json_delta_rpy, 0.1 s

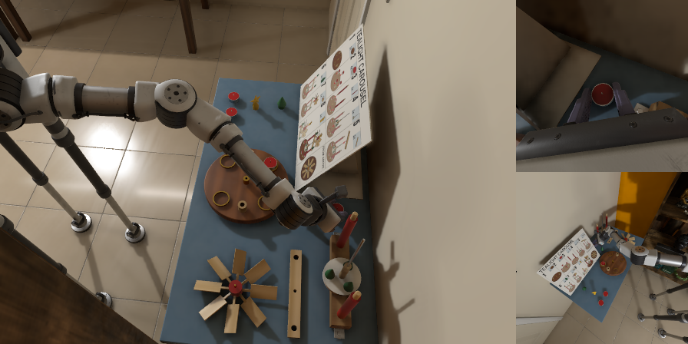R 985 125 33, 46 54 -71, 76 -65 1, 37. Base. Camera 909 -383 940, -15 52 -84, 96 27 0

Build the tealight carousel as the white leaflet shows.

{"arm": {"position": {"x": -8.4, "y": -1.0, "z": 12.5}, "rotation": {"roll": 0.0, "pitch": -0.1, "yaw": -2.2}, "grip": 0.31}}
